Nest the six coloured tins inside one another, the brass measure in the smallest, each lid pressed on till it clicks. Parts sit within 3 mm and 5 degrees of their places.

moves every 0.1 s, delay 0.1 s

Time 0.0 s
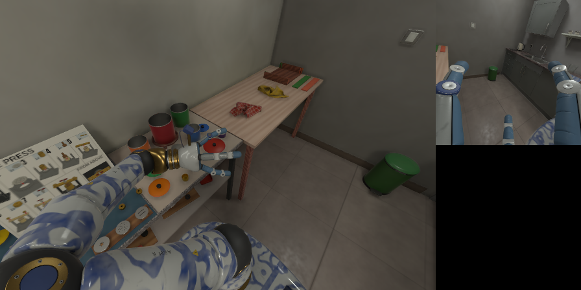C545 R510598337597507521518528406142t500418647i571541647m429541647e453557251 E456545

hold
Rt500506500i495497500m505497500
R500499500t500512500i490494500m510494500
Rt500511500i490494500m510494500
R500499500t500509499i491495499m509495499
Rt500506500i491495500m509495500
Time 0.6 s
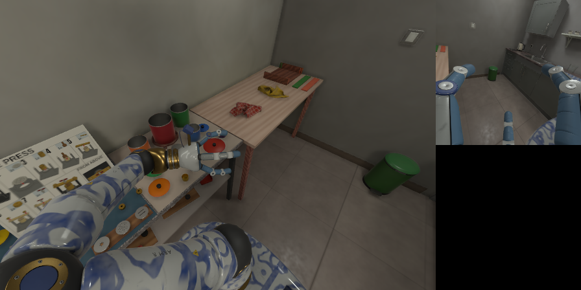C545 R510598337597507521518528406124t500430647i560535647m440535647e454557251 E456545

Rt500505500i490495500m510495500
Rt500506500i490494500m510494500
Rt500507500i490494500m510494500
R500497500t500508500i490494500m510494500e500497500
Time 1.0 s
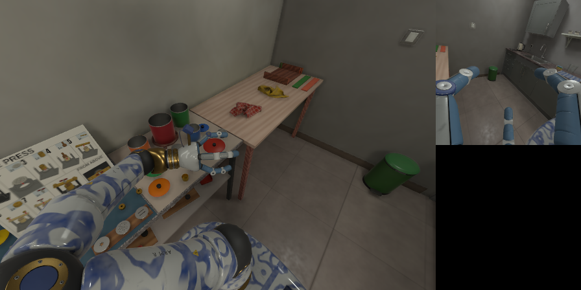C545 R510597337597507521518528406101t500438647i549528647m451528647e454557251 E456545

R500489500t500508500i490494500m510494500e500489500
R501481500t500508500i490494500m510494500e500482500
R501477500t500508500i490494500m510494500e501478500
R500476500t500508500i489494500m511494500e502478499
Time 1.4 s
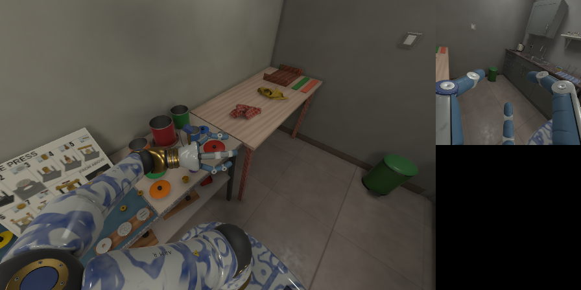C545 R510597337597507521518528406076t500448647i537521647m463521647e454558250 E456545

R500477500t500510500i489494500m511494500e501479499
R500483500t500512500i489494500m511494500e498481501
R500491500t500512500i491495500m509495500e496488502
Rt500512500i495497500m505497500
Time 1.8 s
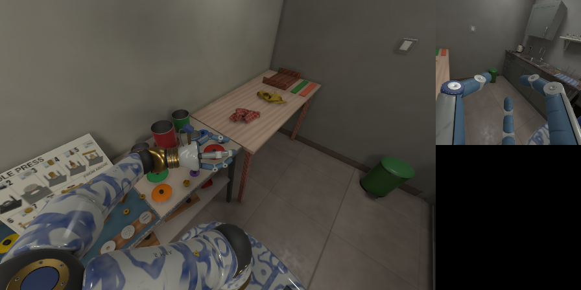C545 R510597337597507521518528406049t500460647i525514647m475514647e454558250 E456545

Rt500513500i497498500m503498500
Rt500504500i497498499m503498499
Rt500507497i488493495m512493495
Rt500504500i499500500m501500500
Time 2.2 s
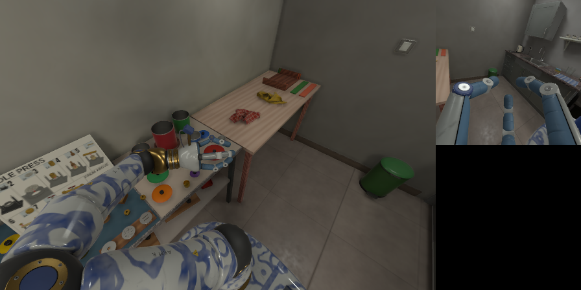C545 R510598337597507521518528406033t500472647i520511647m480511647e454557251 E456545

Rt500506499i495497498m505497498 B502497500
Rt500498501i505503502m495503502 B506491501
Rt500501500 B512482502
Rt500500501 B518474503
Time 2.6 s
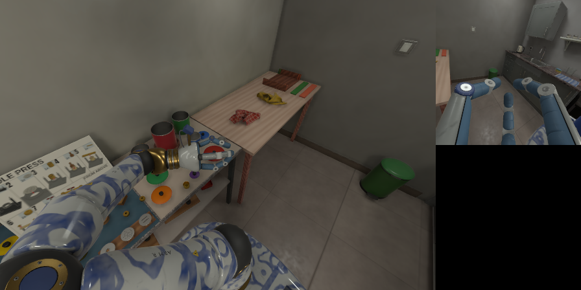C545 R510597337597507521518529406026t500476646i517510645m483510645e453557250 E456545

B523467504
B527461505
B530456505
B533451506
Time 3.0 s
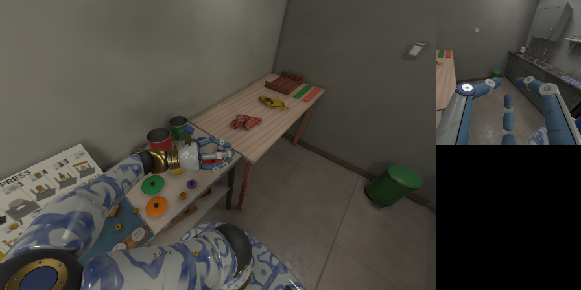C545 R510597337597507521518529406029t500477647i519511646m481511646e453557248 E456545

R500500501 B536448506
B537446506
B537445506
B537446506
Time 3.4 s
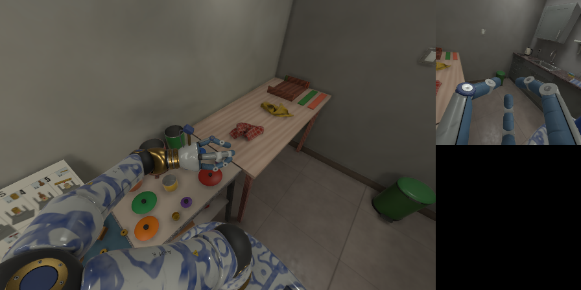C545 R510598337597507521518528406029t500477647i519511646m481511646e454557250 E456545

B536448506
B533451506
B530456505
B527461505
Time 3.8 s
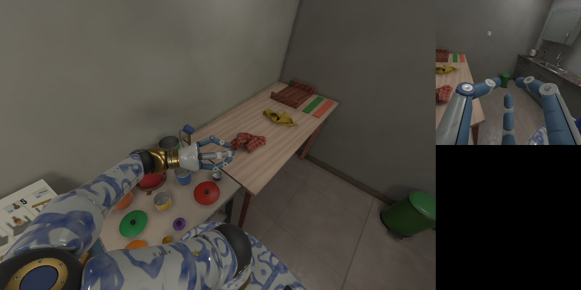C545 R510598337597507521518528406029t500477647i519511646m481511646e453557247 E456545

B522468504
B517475503
B512483502
B506491501
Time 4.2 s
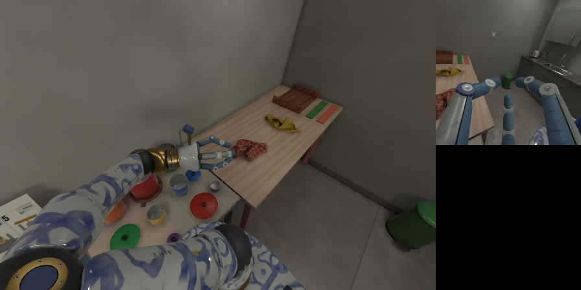C545 R510598337597507521518528406029t500477647i519511646m481511646e453557249 E456545

hold
hold
hold
hold
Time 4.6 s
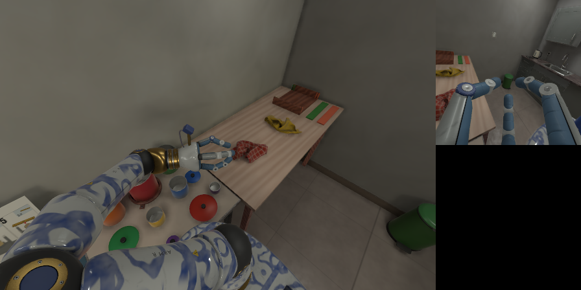C545 R510597337597507521518528406029t500477647i519511646m481511646e454557251 E456545

hold
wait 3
R499501502501500500500
R498504506503499501500e499498506
R495508511505498503500e501494512
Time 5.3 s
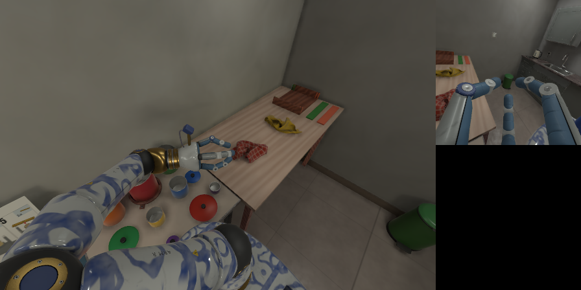C545 R510598337597507521518529406029t500477647i519511646m481511646e453558251 E456545

R492513516508498505500e501493518
R489518521511497507500e501492524
R487523524513497510500e503489529
R484527527516497514500e506487533
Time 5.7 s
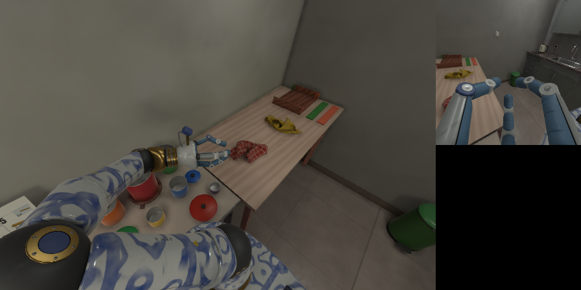C545 R506604344596511525519541411029t500477647i519511646m481511646e453555259 E456545

R480530529519497518500e511486535
R475531529522498523500e516484536
R471530529524501528500e522483536
R466526528526503532500e528483535
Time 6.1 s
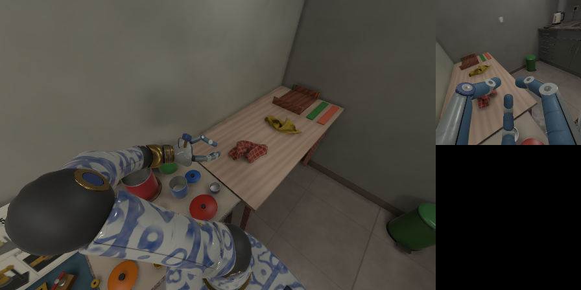C545 R497617357590527534506569428029t500477647i519511646m481511646e457550274 E456545

R460519526527505536500e533482531
R454512521524506539500e538481524
R449506513517504540500e541482517
R444504505510504543500e543483510
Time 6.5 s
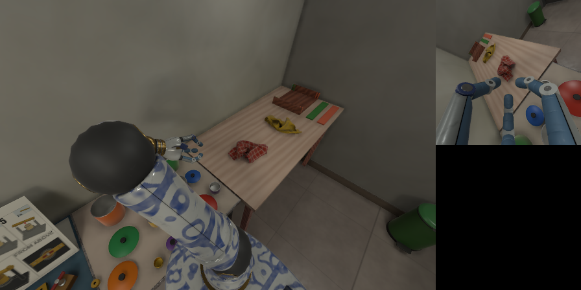C545 R478627368571555543460583460029t500477647i519511646m481511646e469543288 E456545

R440502500506507548500e541486506
R439497500503512551500e537489503
R440486502502514551500e532491499
R444473505502515549500e529493495
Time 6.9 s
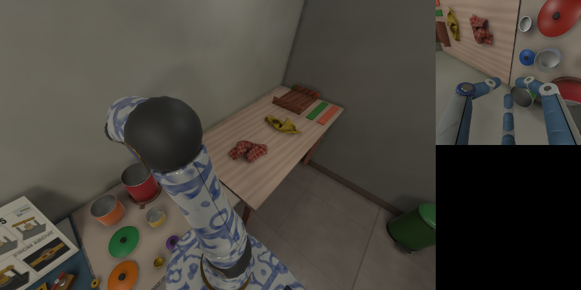C545 R451628369526585546411540478029t500477647i519511646m481511646e486537291 E456545

R453466507501518546500e524495494
R471469515498525541500e517497496
R495482524493532535500e510499502
R514496528489535529500
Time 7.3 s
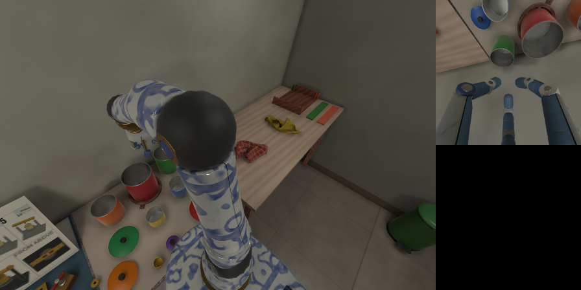C545 R430615374481586547404474509029t500477647i519511646m481511646e495535290 E456545

R522504526488532522500
R521507520490526515500
R516506513493518509500
R509503507497508505500
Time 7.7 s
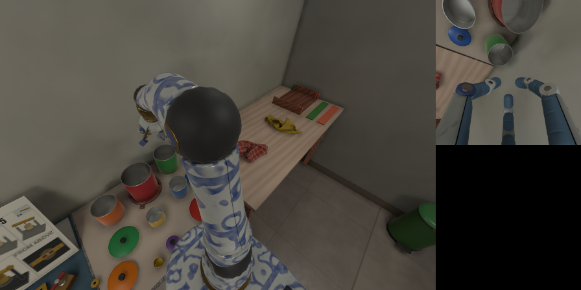C545 R436615383473585545431451552029t500477647i519511646m481511646e496535293 E456545

R503501502499502502500
hold
hold
hold
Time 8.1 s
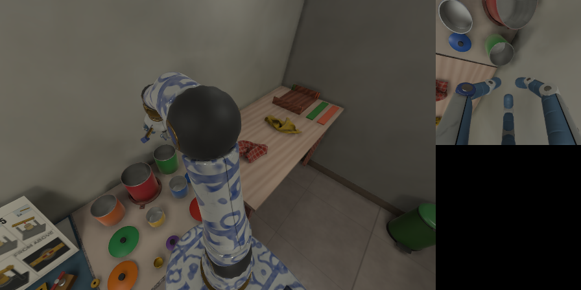C545 R439616386472586544441449563029t500477647i519511646m481511646e497535294 E456545

R498505504499500499500t500505500i497498500m503498500
R495512509497500498500i496498500m504498500
R491523516494500496500t500506500i496497500m504497500
R488532521492500494500t500506500i496497500m504497500
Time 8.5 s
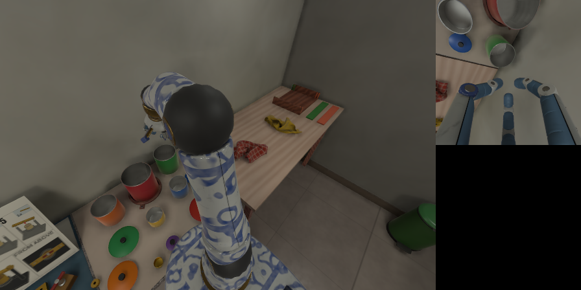C545 R438620389475588541440453564023t500481647i517510647m483510647e494536297 E456545

R486537524491500494500i496497500m504497500
R486537524490500494500t500504498i496498498m504498498
R488533521489500493500t500510495i487493493m513493493
R490529517488500491500t500500501i499500500m501500500
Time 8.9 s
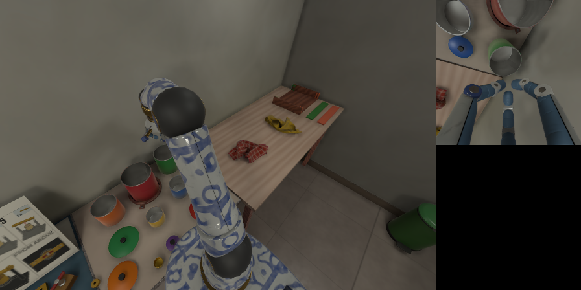C545 R432636399484595526436470571011t500487646i512507646m488507646e483546315 E456545

R491528515487500491500t500497502m498501502
R492529514487500492500
R493534512489500493500
R495537509492500495500
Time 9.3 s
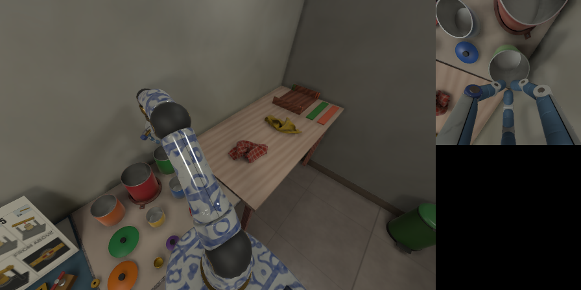C545 R429650405497600506434493574011t500486647i511507646m489507646e473564332 E456545

R497529505496500498500
R499518502
R500508501500500500500
hold
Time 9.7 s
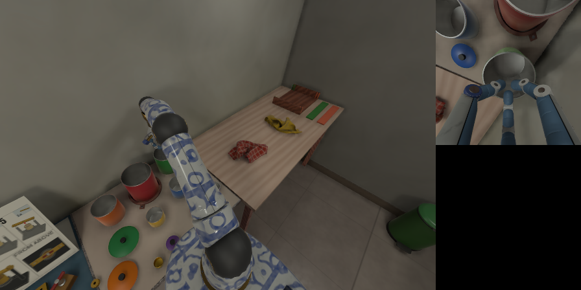C545 R428661407500600500434500575011t500486647i512507646m488507646e468576340 E456545

R500500500
hold
hold
hold
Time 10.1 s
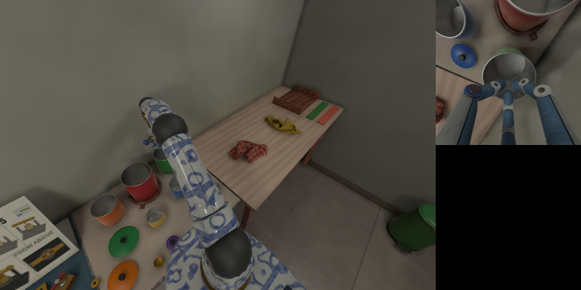C545 R428662407500600500434500575011t500486647i512507646m488507646e468577340 E456545

R500509501
R500520501
R500527501
R500531501
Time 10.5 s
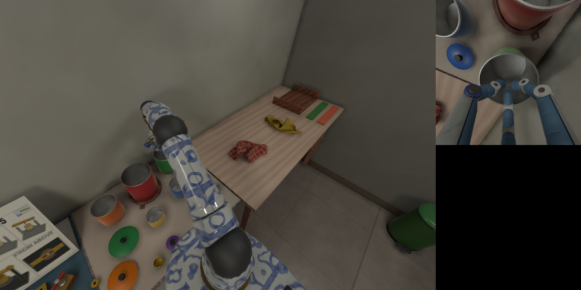C545 R428667407500600500434500575011t500486647i512507646m488507646e468579341 E456545

R500530501
R500527500
R500521500
R500515500
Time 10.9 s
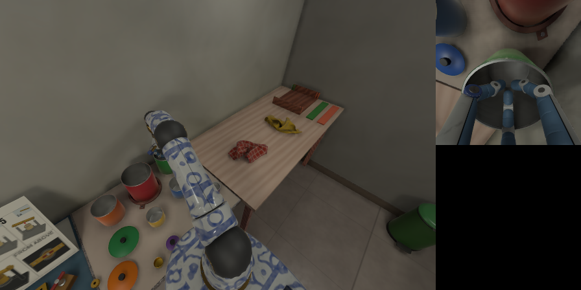C545 R428680407501600500434501575011t500486647i512507646m488507646e466585343 E456545

R500508500
hold
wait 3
Rt500495500i505503501m495503501
hold
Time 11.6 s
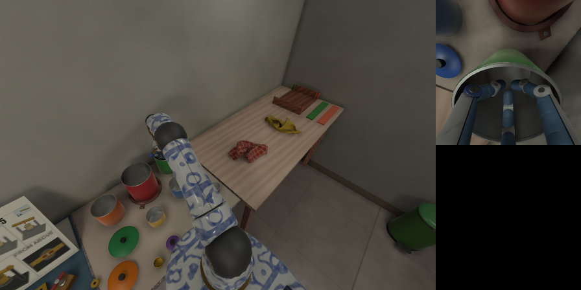C545 R428683407500600500434500575011t500486647i512507646m488507646e466587344 E456545

Ri504502500m496502500
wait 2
Rt500498500i504502501m496502501
hold
Rt500497500i505502501m495503501
Ri505503501m495503501
Rt500496501i506503501m494504501
hold
Rt500495502i507504502m493504502
Rt500495501i508504502m492505502
R500496500t500495501m491505502
R501491500i508504502
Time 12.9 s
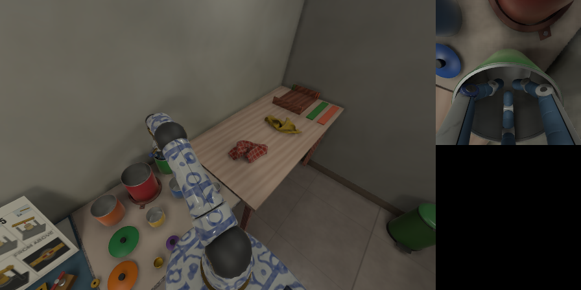C545 R428683407500600500434500575017t500482647i514508646m486508646e466587344 E456545

R501480499i509505502m491505502
R500467498m490506502
R500457495t500494501
R501453492i510505502m489506502
